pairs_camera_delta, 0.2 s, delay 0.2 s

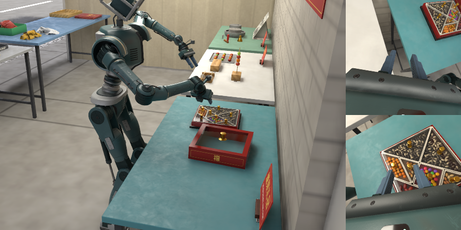R 187 -79 2084, 32 41 86, 88 22 -43, 48. L 143 -334 2487, 51 85 -14, -66 29 -70, 36. Base. Camera 903, 3 -91 -41

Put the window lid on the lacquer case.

R: position x=+13 y=+40 z=-93 rotation rx=+0.0 ry=+13.4 rz=+5.8 grip=+18 | L: position x=+0 y=+0 z=+0
